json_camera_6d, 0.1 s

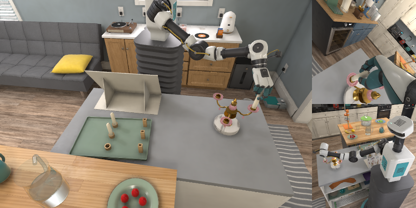R 504 -41 870, 1 76 66, 15 65 -75, 12, tips 16 34 125, 25 60 125, 7 61 125, -10 43 56, -22 42 51. Base. Camera 798, -3 -74 -68
{"arm": {"position": [0.504, -0.041, 0.870], "rotation": [0.989, -0.103, 0.104, 0.146, 0.647, -0.748], "gripper": 0.012, "thumb": [0.016, 0.034, 0.125], "index": [0.025, 0.060, 0.125], "middle": [0.007, 0.061, 0.125], "ring": [-0.010, 0.043, 0.056], "little": [-0.022, 0.042, 0.051]}, "base": [0.000, 0.000, 0.000]}

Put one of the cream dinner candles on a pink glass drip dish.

{"arm": {"position": [0.504, -0.034, 0.876], "rotation": [0.989, -0.103, 0.104, 0.146, 0.648, -0.748], "gripper": 0.000, "thumb": [0.018, 0.049, 0.119], "index": [0.023, 0.051, 0.122], "middle": [0.006, 0.054, 0.122], "ring": [-0.010, 0.044, 0.055], "little": [-0.021, 0.042, 0.051]}, "base": [0.000, 0.000, 0.000]}
